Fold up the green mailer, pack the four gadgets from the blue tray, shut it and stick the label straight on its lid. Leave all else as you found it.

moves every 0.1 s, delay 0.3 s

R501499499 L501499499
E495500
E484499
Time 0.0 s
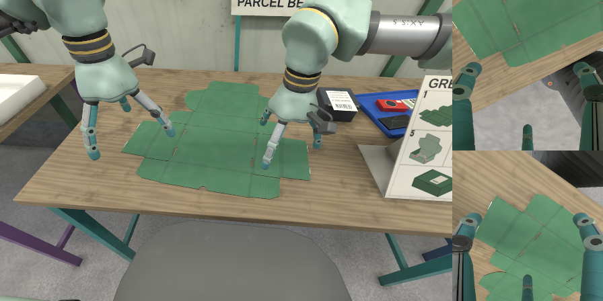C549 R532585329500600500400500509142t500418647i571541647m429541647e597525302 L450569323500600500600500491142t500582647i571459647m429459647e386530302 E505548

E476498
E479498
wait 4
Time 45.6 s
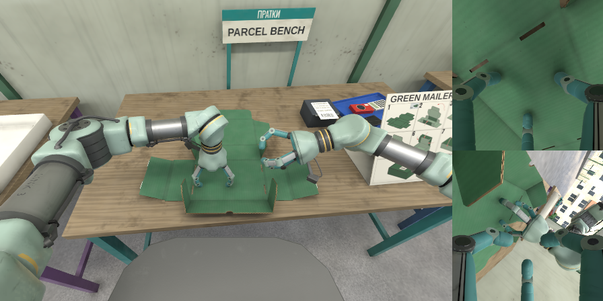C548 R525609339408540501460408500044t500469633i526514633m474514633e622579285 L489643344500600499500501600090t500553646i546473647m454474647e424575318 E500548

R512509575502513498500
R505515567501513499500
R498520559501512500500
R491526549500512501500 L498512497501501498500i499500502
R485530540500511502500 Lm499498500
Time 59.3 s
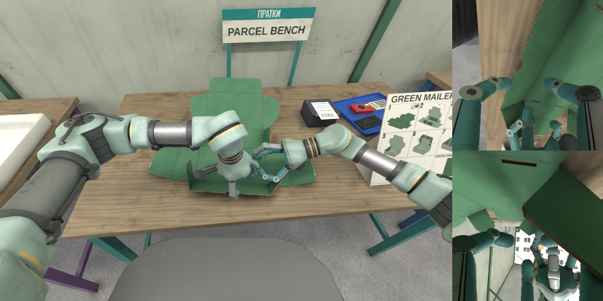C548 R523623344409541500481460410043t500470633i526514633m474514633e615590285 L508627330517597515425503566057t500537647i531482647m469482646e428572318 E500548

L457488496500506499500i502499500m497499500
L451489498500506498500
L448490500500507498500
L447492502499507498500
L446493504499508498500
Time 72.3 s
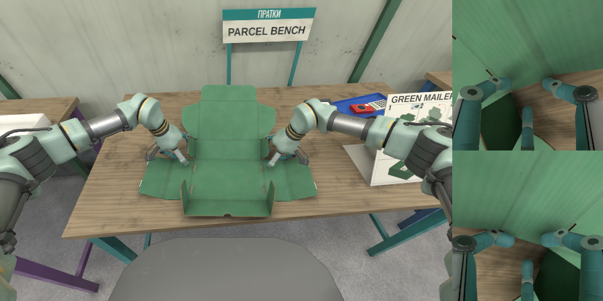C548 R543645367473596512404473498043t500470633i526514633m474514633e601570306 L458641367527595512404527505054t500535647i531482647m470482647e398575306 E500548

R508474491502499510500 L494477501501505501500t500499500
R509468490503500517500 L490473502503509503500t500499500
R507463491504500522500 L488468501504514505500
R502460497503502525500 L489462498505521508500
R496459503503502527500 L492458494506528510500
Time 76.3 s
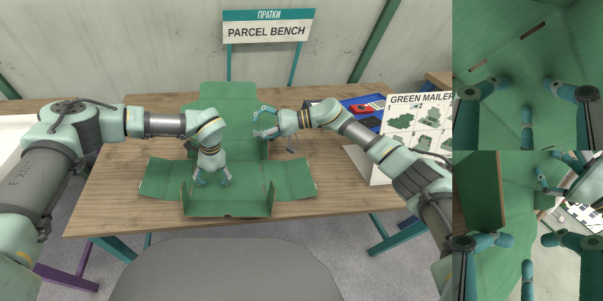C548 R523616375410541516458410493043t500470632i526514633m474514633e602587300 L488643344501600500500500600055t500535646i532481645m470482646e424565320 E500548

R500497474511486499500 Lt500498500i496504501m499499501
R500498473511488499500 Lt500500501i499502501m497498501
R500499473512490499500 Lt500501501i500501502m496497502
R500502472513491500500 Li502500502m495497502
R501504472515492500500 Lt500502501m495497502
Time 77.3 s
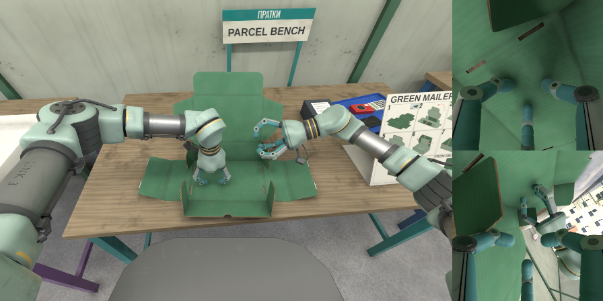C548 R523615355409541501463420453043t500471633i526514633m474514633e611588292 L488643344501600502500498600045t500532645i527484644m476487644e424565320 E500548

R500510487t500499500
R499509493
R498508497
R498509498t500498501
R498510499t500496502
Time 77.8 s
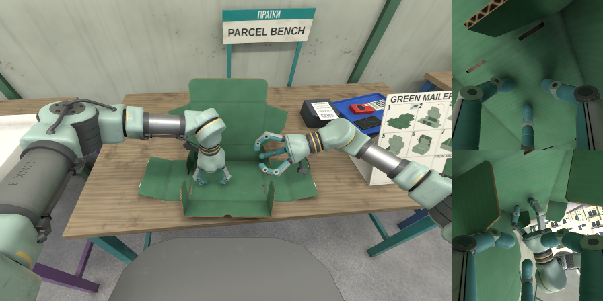C548 R524619346409541502468432434042t500472632i526514633m474514633e615591286 L488643345502600502500498600045t500532645i527484644m475486645e424565320 E500548

R498511499
R497510499t500494502
R498510499
Rt500492503 Lt500502501i504498503
Rt500491503
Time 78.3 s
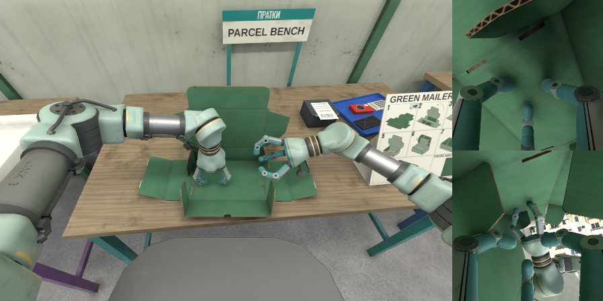C548 R524621345409541502468434432040t500474631i526514633m474514633e616592285 L488643345502600502500498600046t500533645i527484644m475486645e424565320 E500548

Rt500490503
Rt500489503
hold
Rt500488504 L499510497
L499504497
Rt500488504 L499497498
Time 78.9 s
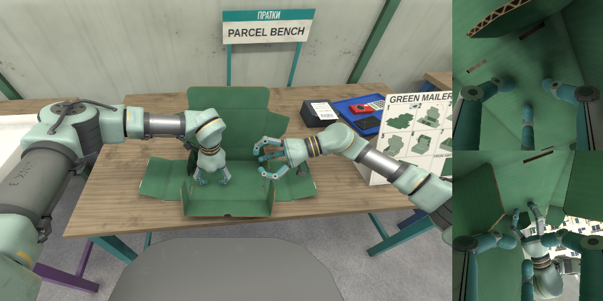C548 R523621345409542503467435431040t500474631i526514633m474514633e616592286 L488643345502600501500499600046t500533645i527485644m475486645e424565321 E500548

Rt500487503 L499486498
L500475496499499499500
Rt500486503 L506469484501492497500t500501501m498499501
L512471468503483495500m498499500
Rt500486503 L519476453504474492500
Rt500486503 L523479444504468490500
L525481441503466488500
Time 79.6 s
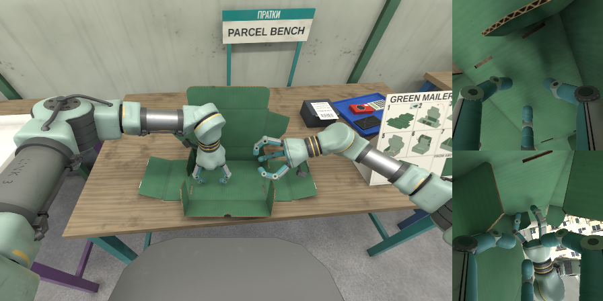C548 R523621344410543503467435431041t500472632i526514633m474514633e616591285 L488638343502600500499500600053t500535646i531483647m471483647e423562320 E500548

Rt500486503 L526484442503465488500
L524489448502466487500
L524495456502468487500
L522505465502470486500
L520514474503473487500
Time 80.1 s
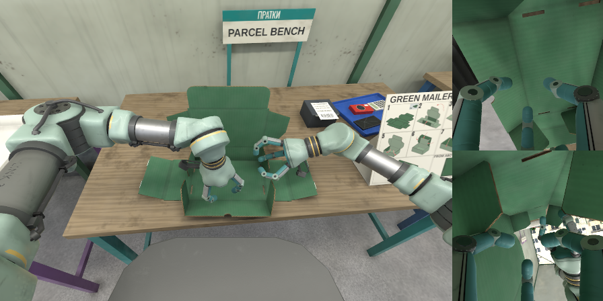C548 R523621345410543503467435431042t500471632i526514633m474514633e616591285 L497630324513599509462497592055t500536647i531483647m469482646e420565319 E500548

L514523486502480490500
L508529496
L503527506
L501521513
Rt500487503 L500512512
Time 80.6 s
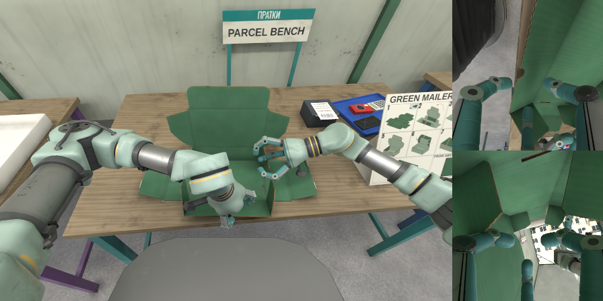C548 R523621345410543503467435431042t500471632i526514633m474514633e616591285 L506632311524595520430503571055t500536647i531483647m469482646e424577318 E500548

hold
hold
hold
hold
Rt500488503
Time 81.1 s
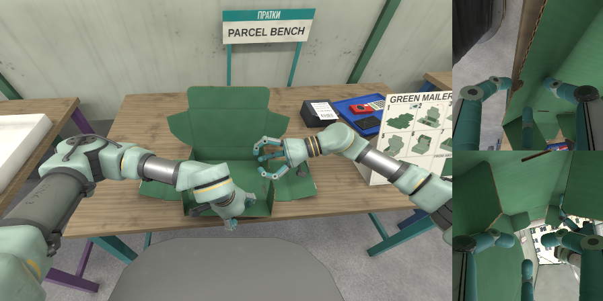C548 R523621345410543503467435431042t500471632i526514633m474514633e616591285 L507639314525595521427504568055t500536647i531483647m469482646e423583316 E500548

hold
L500499501
L500499502
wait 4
L500495503
L501490506
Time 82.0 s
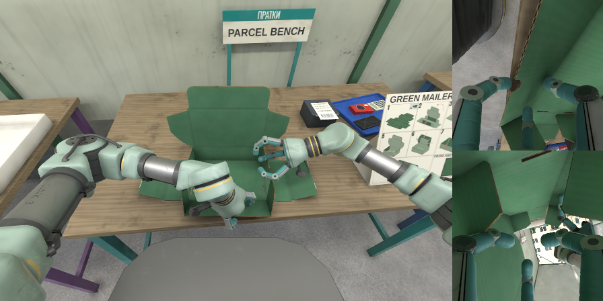C548 R523621345410543503467435431042t500471632i526514633m474514633e616591285 L507640314525595521427504568055t500536647i531483647m469482646e423583316 E500548

Rt500489503 L501485509499499501500
L501484511
L501484512498500503500
L501484513497500503500
L501484515497500504500
L501486515496500504500i498500499
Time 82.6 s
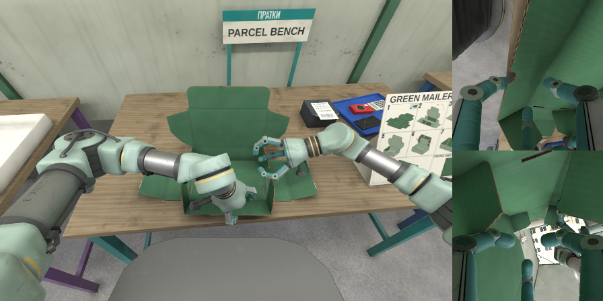C548 R523621345410543503467435431042t500471632i526514633m474514633e616591285 L507636317524595520426504568055t500536647i531482647m469482646e424580317 E500548

L501487517497500504500
L501488518497500503500
L500488519498500503500i496502499
R499510501497499502500 L500490519
R499511500502496502500 L499492519499500501500i494503499
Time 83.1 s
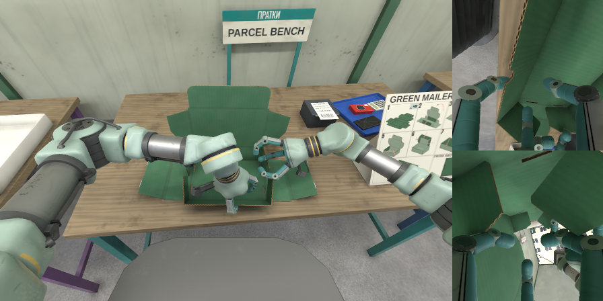C548 R523621345410543503467435431042t500471632i526514633m474514633e616591285 L507631322520597517426503567057t500536647i533481647m469482646e426575319 E500548

R498513499507494502500 L499493519
R497514498512491502500 L500495515i493503498
R496515497515490502500 Li492503498
R496516496516490502500t500491502 L500498504i491503498
R495515496515491502500t500494501i499500499m501500499
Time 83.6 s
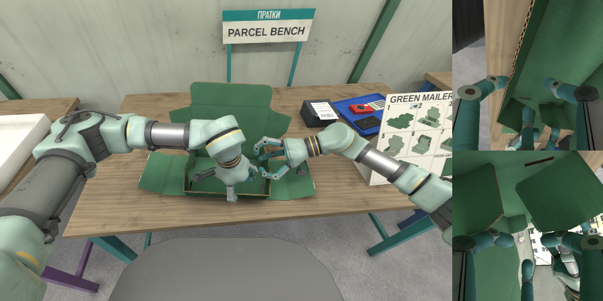C548 R523621345410543503469440426043t500470633i526514633m474514633e616591285 L507627329517597514426503568058t500536647i534481647m469482646e427571320 E500548

R496514498511493502500t500501500i498497498m504498498 Li493503499
Rt500505498i499494498m506497497
Li499501500
Rt500503499i506495502m502499500 Li503499501
Ri509497503m499501501 Li505498501
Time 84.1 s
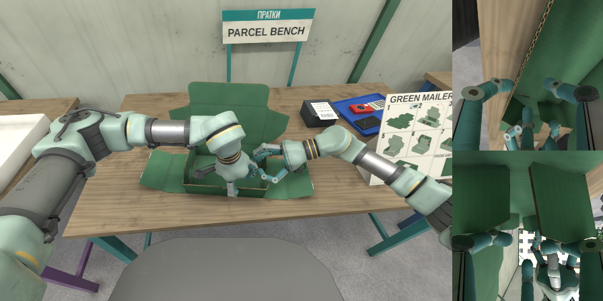C548 R522623344410543502478456413041t500468633i518518630m475514632e615593285 L507627330517597515426503568053t500536647i528483646m469482646e427570320 E500548

Rt500499501i510497504m497502501
Ri511498504m497502501
Rt500498501
L499499499
Ri511498503
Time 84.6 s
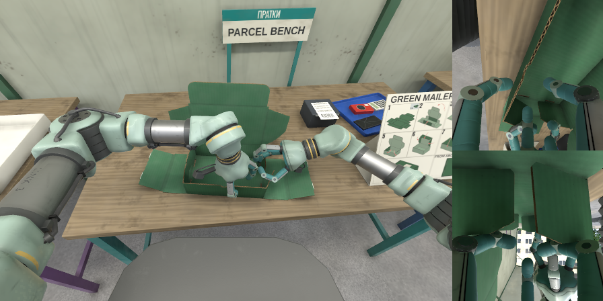C548 R522624344410543500480457412032t500474631i513516628m478512631e614593285 L507627330517597515426503568054t500536647i530483646m469482646e427570319 E500548

Rm499501500
L499499499
Rt500498500
Ri511497503
hold
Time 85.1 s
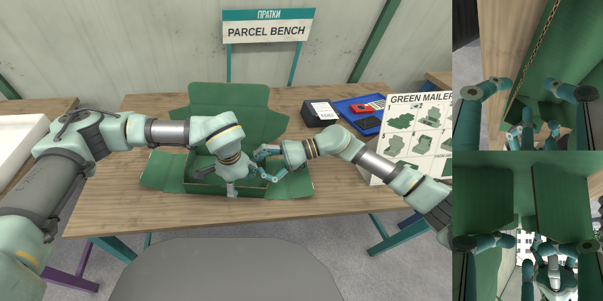C548 R522624343410543500480457412035t500473632i514517629m476514632e614593285 L507627330517597514426503568055t500536647i530483646m469482646e427570319 E500548

Rm499500501
L498498496t500508499i507496500m493496500
L496496491t500516499i515491500m486492500
L489493487500501499500t500515500i514492500m486492500
L480491488500502498500m491495500
L469489491499504497500t500504500
L460489495498505497500
L454489499498506496500
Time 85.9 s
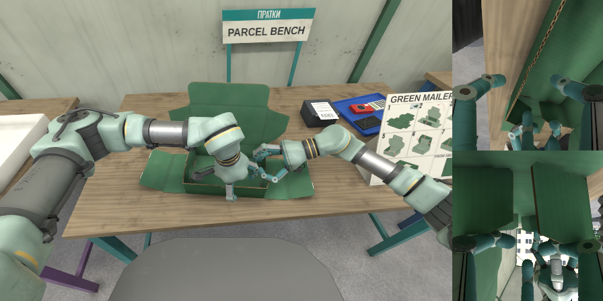C548 R522624343410543500480457412037t500472631i514517629m475514633e614593285 L506626328517597515426503568081t500549646i542476647m458476647e426570319 E500548

L449489501498506495500
L447490504498506495500e441492474
L446491506498506495500e443493471
L447493508498506495500
L448495509498506495500
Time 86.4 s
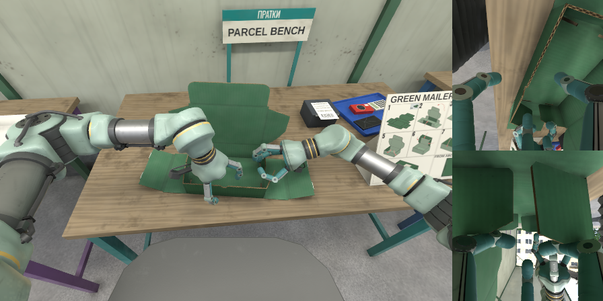C548 R522624343410543500480457412037t500472631i514517629m475514633e614593285 L495623326522597512430507571089t500553647i545474646m455474647e409569314 E500548

L445497510498506494500
L440498513498507493500
L433502516499508492500
L427505520499508491500
L424511523499509489500
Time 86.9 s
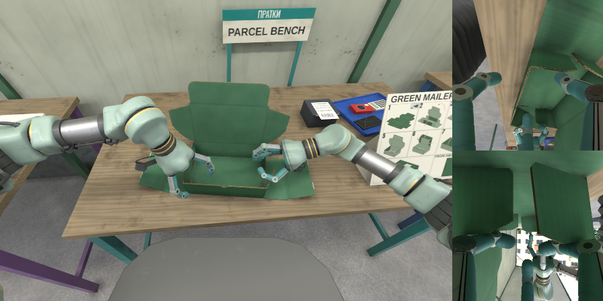C548 R523623344410543500480457412037t500472631i514517629m475514633e614593285 L473620329530595507438514577089t500553646i545474646m455474647e389566302 E500548

L424517525500508488500
L431524525501508487500
L441529522502506488500
L454532519502505489500
L466535516502504490500
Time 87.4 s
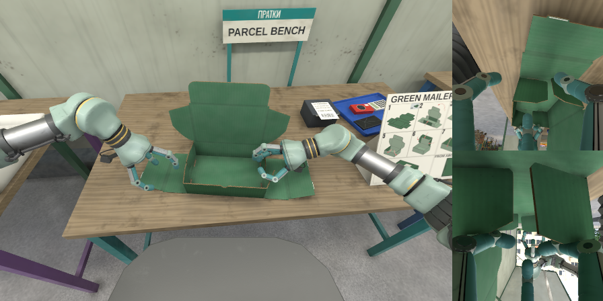C548 R523623344410543500480457412037t500472631i514517629m475514633e615593285 L447622336542591501448523583089t500553646i545474646m455474647e373567286 E500548

L477531512502503492500
L488521507
L495510504
L499503501501500499500
hold
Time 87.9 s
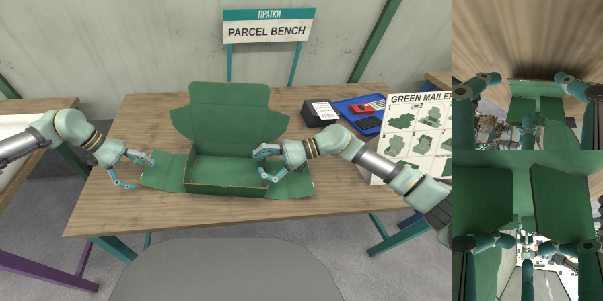C548 R523623344410543500480457412037t500472631i514517629m475514633e615593285 L429634344555583499458529586089t500553646i545474646m455474647e370572280 E500548

hold
L501499499
L503499504500501500500
L506501513500503500500
L508503522500505500500
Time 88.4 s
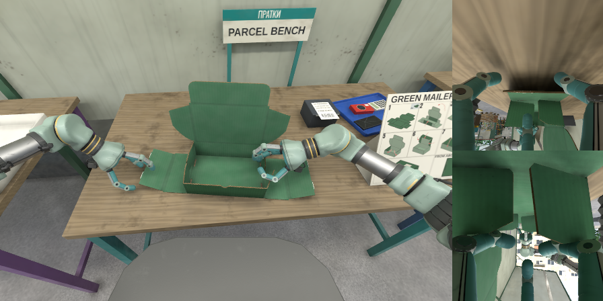C548 R523623344410543500480457412037t500472631i514517629m475514633e615593285 L427637345558582500459529587089t500553646i545474646m455474647e371574280 E500548

L510504528500506500500
L514504525500505500500
L520503516
L525500507
L528495501
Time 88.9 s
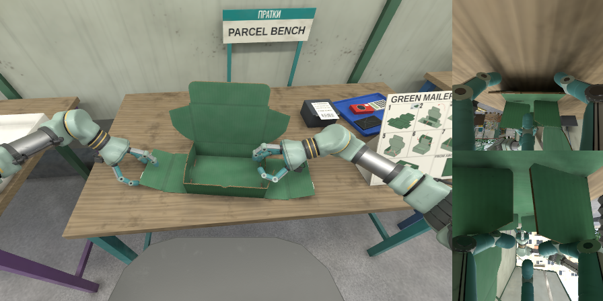C548 R523623344410543500480457412037t500472632i515517629m475514633e615593285 L429638351558582497464529589089t500553646i545474646m455474647e375575286 E500548

L528489499501500501500
L526483498500500502500
L525477498
L525473497500500503500
L527469497
